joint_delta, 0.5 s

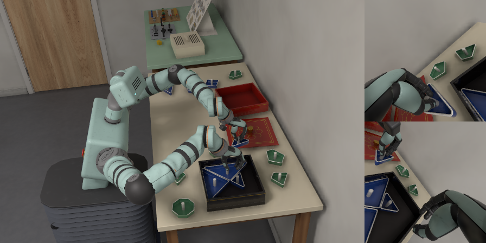R joints 140 97 -103 114 114 -74 58, 557 -287 987, 0 0 -100, 98 18 0, 21, tips 13 22 104, 18 57 105, 3 56 106. L joints 134 28 -95 73 110 -93 114, 635 -58 935, 0 0 -100, -98 -19 0, 5, tips 13 -29 104, 18 -45 105, 3 -48 105. Torso joints 101. Base. Camera 341 -1302 1924, 4 82 -57, 99 -10 -7

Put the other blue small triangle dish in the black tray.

R502508501506501498499501t500500500i500500500m500500500 L505499499504503496506495t500494498i500502499m500503499 B469464439
